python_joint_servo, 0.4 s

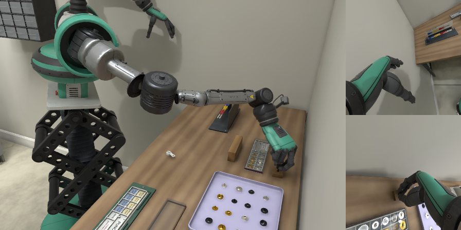R joints 64 58 -62 62 38 -77 87, 561 -579 42, 0 0 -100, 20 -98 0, 5, tips 15 36 124, 24 53 125, 6 59 125, -10 42 57, -21 41 51. L joints 1 117 24 132 101 -52 36, 421 201 306, 0 1 -100, -94 34 0, 96, tips 15 12 123, 21 -106 124, 4 -106 125, -13 -107 122, -28 -104 102. Torso joints 242. Base. Camera -6 -1142 597, 30 83 -46, 94 -35 -1
right.servo_j([1.124, 1.010, -1.090, 1.075, 0.665, -1.336, 1.515])
right.gripper.move(0.005)
right.move_thumb(0.015, 0.036, 0.124)
right.move_index(0.024, 0.053, 0.125)
right.move_middle(0.006, 0.059, 0.125)
right.move_ring(-0.010, 0.042, 0.057)
right.move_little(-0.021, 0.041, 0.051)
left.servo_j([0.023, 2.049, 0.424, 2.305, 1.754, -0.914, 0.625])
left.gripper.move(0.096)
left.move_thumb(0.015, 0.012, 0.123)
left.move_index(0.021, -0.106, 0.124)
left.move_middle(0.004, -0.106, 0.125)
left.move_ring(-0.013, -0.107, 0.122)
left.move_little(-0.028, -0.104, 0.102)
torso.move(0.242)
base.move(0.000, 0.000, 0.000)

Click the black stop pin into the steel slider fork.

right.servo_j([1.188, 1.062, -1.046, 1.169, 0.679, -1.456, 1.465])
right.gripper.move(0.000)
right.move_thumb(0.016, 0.054, 0.117)
right.move_index(0.022, 0.047, 0.122)
right.move_middle(0.005, 0.048, 0.120)
right.move_little(-0.021, 0.042, 0.051)
